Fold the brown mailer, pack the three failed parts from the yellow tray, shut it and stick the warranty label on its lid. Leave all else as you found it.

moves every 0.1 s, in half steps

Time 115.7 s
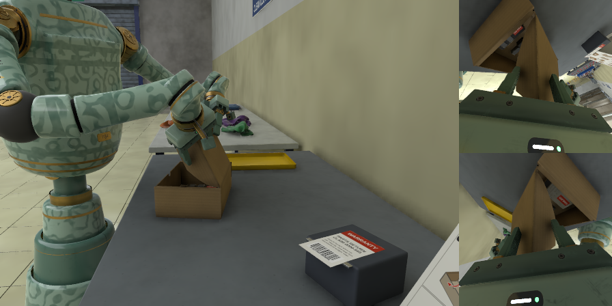C513 R479548458507571570430554453062e405517400 L484548500493571430559446440060e454521602

R474540497 L477540509
R473536489 L477540511502500500514
R480496464 L479528514514502498500
R484452441502500500500 L482514516526502497507
R474434447518502496500 L488506515532500497500
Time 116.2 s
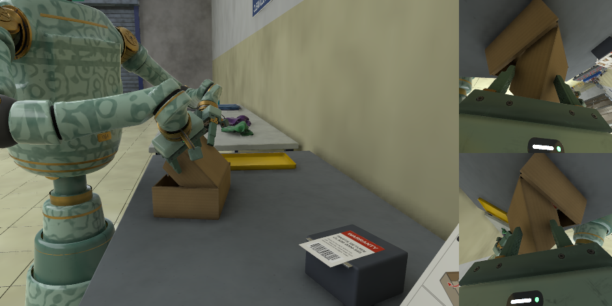C513 R473549451508570571430555454057e398517395 L479556504493577437558451434080e452521604

R456442467533506492500 L489502513530500497497
R438452487547512489500e403526476 L495500507520500498500
R428456500557514488503e386540490
R422458503563514485500
R428460500561514485500
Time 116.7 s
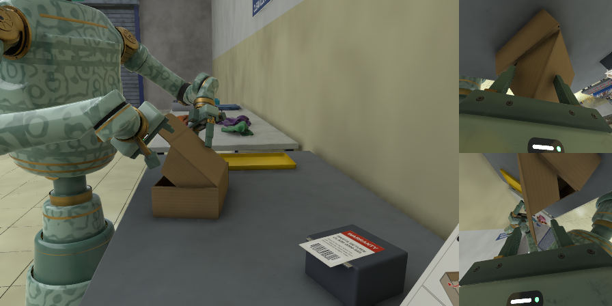C513 R456536446523532592434575490060e372523389 L478556506495586449557460428077e456519601

R456474499539508492500
R486490500
R500498502504500500500
R500500502
R498500500
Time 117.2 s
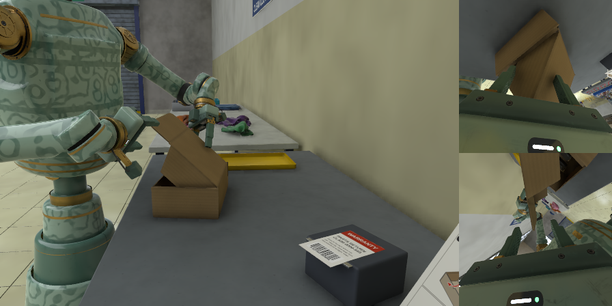C513 R451532446527514595437578506060e363525391 L478557506495586449557460428077e456519601

R501498506500500502485
R512494533501498506500
R521492560501498512470
R521498566501498510500
R514504559500500504462
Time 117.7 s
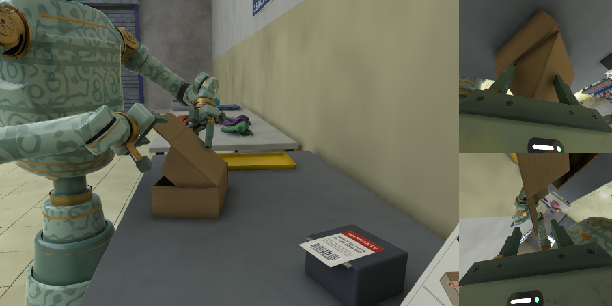C513 R454532456525515596432573506056e369527393 L478557505495586449557460428077e456519601

R508502533500500500500
R501500510
hold
R498500500500500500478 L498500500500500500503
hold
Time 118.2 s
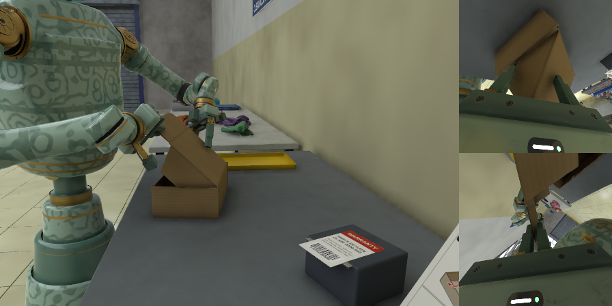C513 R455532461525515596432573506002e371529394 L478557505495586449557460428080e456519601

hold
hold
R498500500500500498500 L502496500502502500510
R494506501498500484500 L512478501510506497500
R488512501497500468500 L524462497517512492506
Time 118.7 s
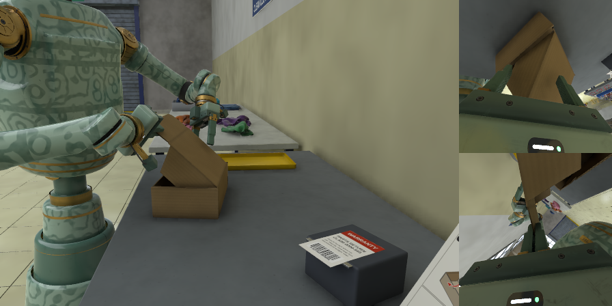C513 R455533461526513596439579506002e370530395 L479554506495588453554463425096e458518600

R488516501496500462500 L525464491515524490500
R490516501496498464500 L523474485507534489505e528486461
R492516501496498464500 L520480482503542490500e520494462
R492516501496500464500 L520484480501544488504
R492516501496500464500 L517488476499544488500
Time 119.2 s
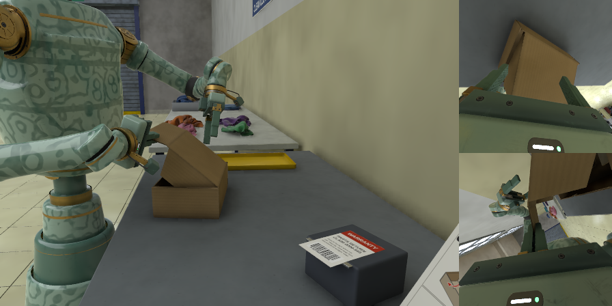C513 R452537461529507595468595503002e364536402 L486547501489591461520463409105e466513589

R492516503496500464500e488528534 L517494472497544488500
R494516503496500464500 L520500466493542487500
R496514502496500462500 L522508459489540487503
R496514500496500462500 L521516451485540488500
R498516500496500464500 L520524445483540488500
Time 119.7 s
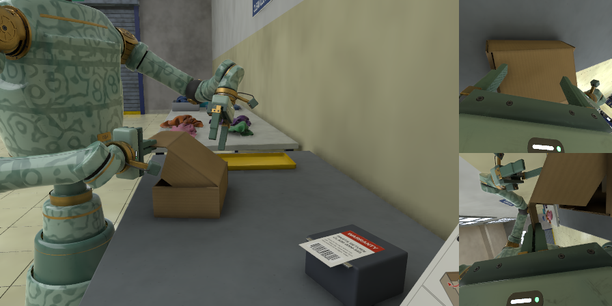C513 R451542461530500595501600500002e362542410 L491550489482589458479455413108e468515577

R498516500496500464500 L522530443478538486500
R498516502496500462500 L520534440479538488500
R502518502495500452500 L518536442479536488500
R506522499495500440500 L516534446481532488500
R510522499495500436500 L508532463485524492500
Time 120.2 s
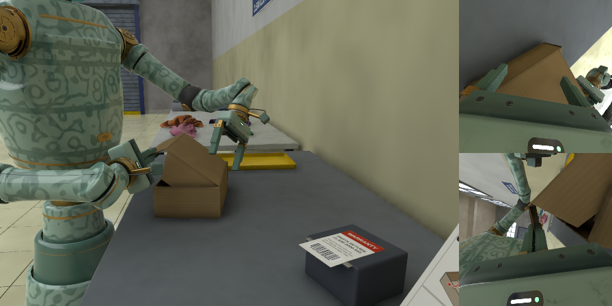C513 R451548461528489595545589497002e364546419 L496559474474582449447444436108e466521560

R512518501493502440500 L499530476491514493500
R508510501496502462500 L497518490496506496500
L498506498
hold
hold
hold
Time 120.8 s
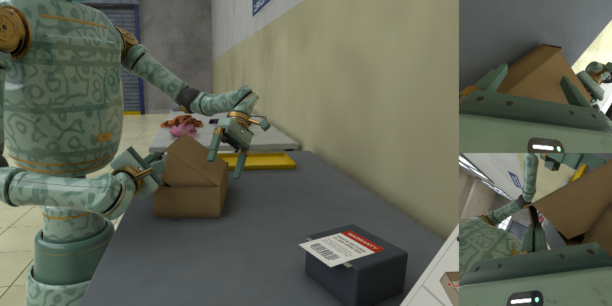C513 R453549461526485596563577495002e368548423 L496563472473581448443443440108e465522557

R506506499497500474500 L490512501
R512512499495500452500e537504524 L484522502
R514510500495500454500 L488516501
R510506501496500466500
R504504502496500480500
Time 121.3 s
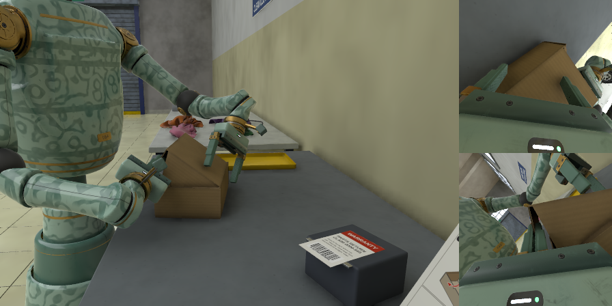C513 R455552461520481596584554493002e376548427 L493566472474581448444443440108e463524558

R500500500498502496500
R490492501501500528500
R482484502503500560500
R478476502505500580500
R475474497505500584530e445486456
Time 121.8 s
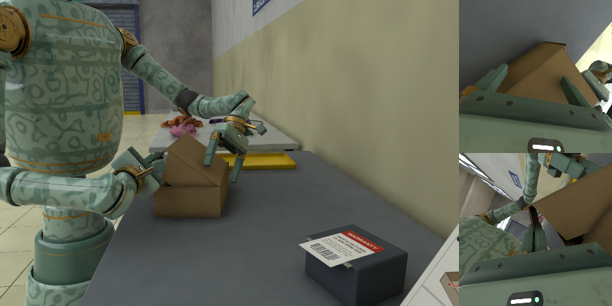C513 R453549461527487595558581495002e368547422 L493566472474581448444443440108e463524558

R472480467500498556500e462478446
R469486441490492521525e481470440
R475486452477484488500e504470447
R482484480468478467500
R485484494461474458500
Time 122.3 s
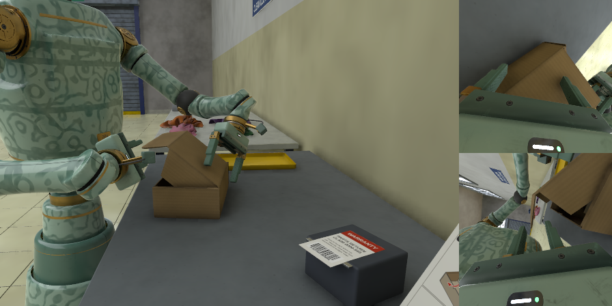C513 R446544452519505598547587486038e364541409 L493566472473581448444443440108e463524558

R488484497459472456505
R490484497459472454500
R489484495459472456500
R489484495459472456500e524484481
R491482493459472454504e523486485
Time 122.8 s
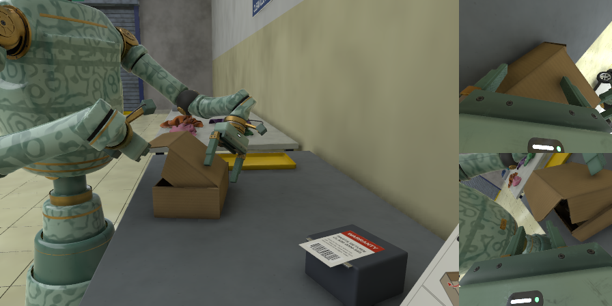C513 R443540451503540592583550475043e371535402 L493566472473581448444443440108e463524558

R493482493461472456500e522484483
R493484493459472456503e520482484
R493482493459472456500e517484486
R493482493463474460500
R498488496477484474500
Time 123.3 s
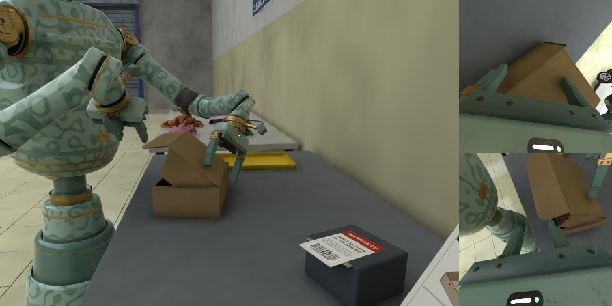C513 R441535449505570571599504489050e376531398 L493566472473581448444443440108e463524558

hold
hold
R498500500
R499500506
R500500538494500501500 L496500500
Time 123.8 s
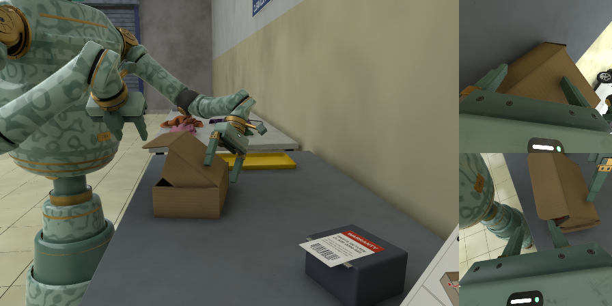C513 R441535450506573569600500491050e376531397 L493566472473581448444443440108e463524558

R502502572488500501500e539512524 L494498501
R504502588486500502500e550514533 L494498503
R504502588488500501500e556510534 L494496503
R501502586488500501500e558506536 L494496501
R501502586486500502500e561502542 L494496501
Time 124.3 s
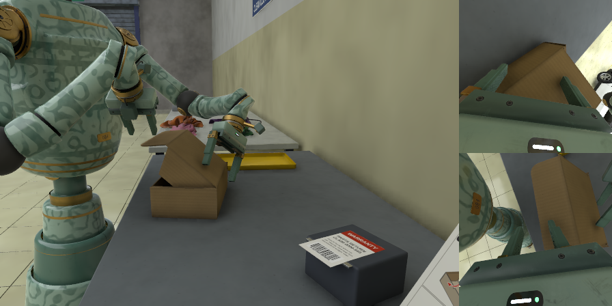C513 R442536474505581559600500492050e390533406 L492565472474581448444443440108e463524559

R503500586486500500500e563498545 L492496501
R503504582488500499500e558500548 L492496501
R499524550
R500544516498500500500
R498548500
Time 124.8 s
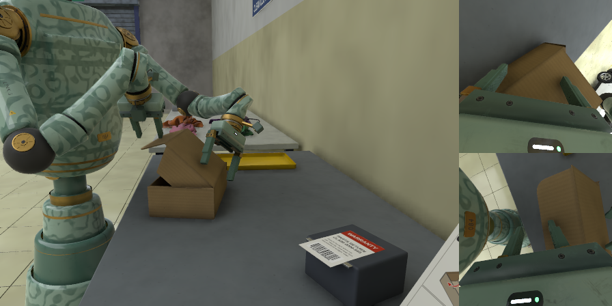C513 R443543487504585553600500492050e398536416 L491564472474581448444443440108e463525559

R502546498e462532524 L500500498
R508546497499500494500 L500504500
R512546499499500488500 L500506500
R514542498498500482500 L500506500
R516538500498500478500 L500504500
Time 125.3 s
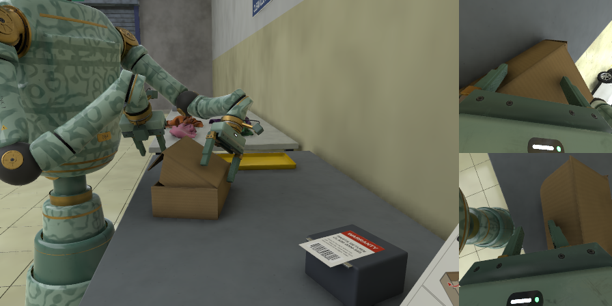C513 R445554487513584552599489493049e387544424 L491566472474581448443443440108e462525559

R520534500497500476500e449530546 L498506500
R522532498497502474500 L498510500500498500500
R520530500499502474500 L498512500
R516530498497500472500 L496514500
R512532499497500476500 L496520500
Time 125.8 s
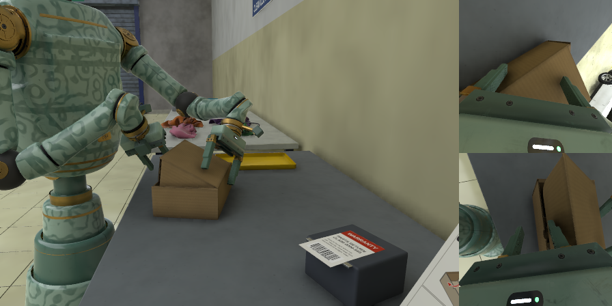C513 R450563487533580551594466493049e373550434 L492568472475581447443444440108e462526559

R508530499498500480500 L496524500
R504520500499500488500 L496526500500500502500
R496508498e483502508 L496530500
R470492497 L496532500
R449476492 L496534500
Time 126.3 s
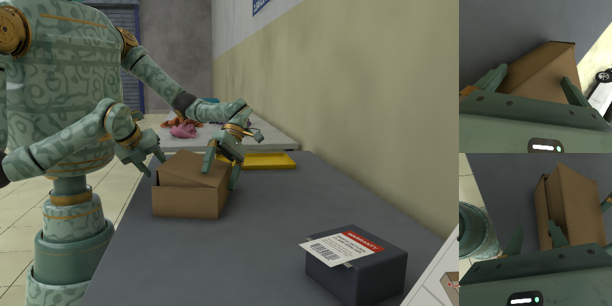C513 R446566486539578550591459493050e364551435 L492572473473580446444442441109e461527558

R459462472501502508500 L496530500
R483450454502500518500 L496518498
R498444446502500522500 L496516498
R500446446502500520500 L498516500
R500466466502500514500e539480455 L498512500
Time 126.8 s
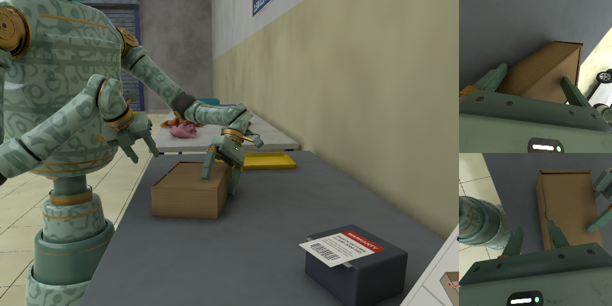C513 R443553474528582551596473492050e371546421 L491575473473580446444442441109e460528557

R501488488
hold
hold
R513502454498498486497 L502472500
R526504411499496470494e445500492 L506434499504500498496
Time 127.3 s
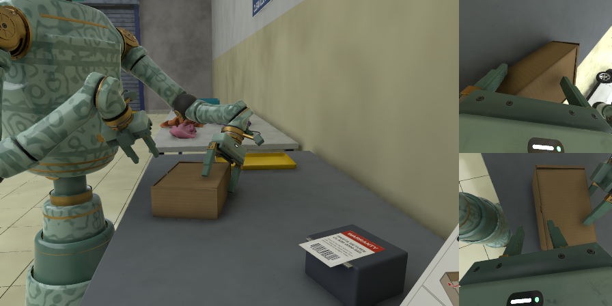C513 R445553467532580551594467493044e370546418 L492571472474580447444442441108e460527558

R531504396498496466500e437502499 L506412501506498497500
R531504396498498466497e448500504 L506418513508494497485
R531504396498498466500e458500507 L502438532516486496500e519476528
R531504396496498464497e469502507 L496460551526478495479e516478538
R531504396496498464500e483504508 L491476567534470494500e519474548
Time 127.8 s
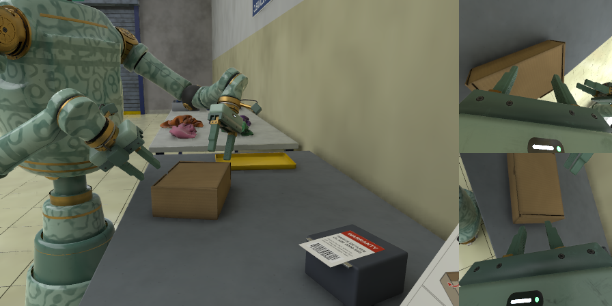C513 R453554438554567551579439496038e358545418 L492553481484589457451455425069e466520565

R531504396498498466497e495504509 L489484580539464492479e520468552
R531502396498498466500e507502505 L488488588541462491500
R531502396498500466497e518502502 L486488588543462491479
R529502396498500466500e528500497 L484488588544462493500
R528502404498498468500 L485488582540464494500
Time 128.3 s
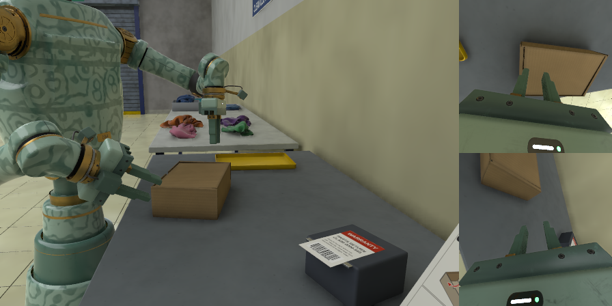C513 R461555410571547552556417498032e361546418 L489550504502600491481492402027e472509577

R518500442498500480500 L492492553526478495500
R506498479499502492500
hold
R500500502
hold
hold
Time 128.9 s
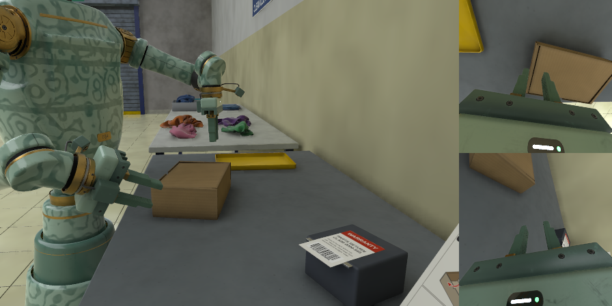C513 R463555405574543551551414498032e364545417 L488549508504600499487500401027e474504579

hold
R500500502
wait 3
B501497503
B504489510
B509479521
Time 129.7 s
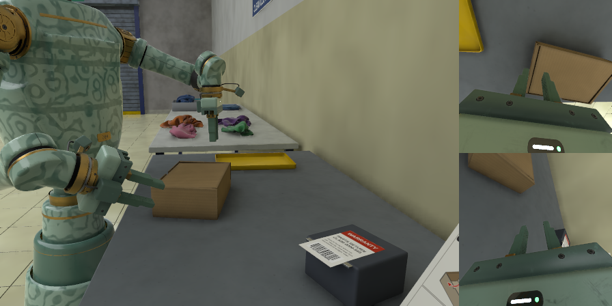C513 R464555405574543552551414499032e365545415 L488549508504600499488499401027e473504578

L500500496 B515468532
B519458541
B522451547
B525447553
B527444556
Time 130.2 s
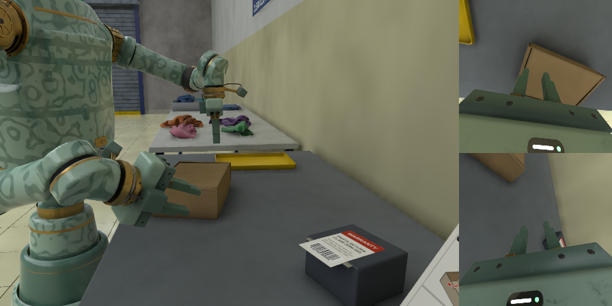C513 R484555395564543563550414507032e385545390 L490549501504600500504500400027e464504569

B527443556
B526445554
B524450550
B520456544
B516464536
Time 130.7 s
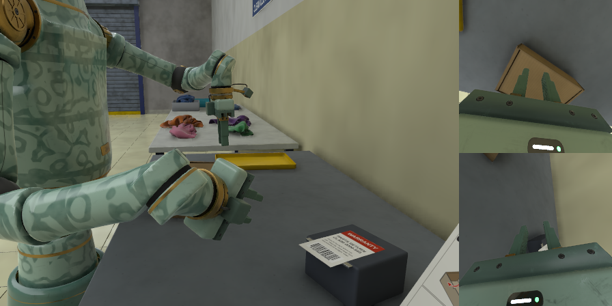C513 R510556388550543575548414517032e414545364 L496549494504600501524500403027e457504555

B512474525
B507485514
hold
L497498503500500500500
hold
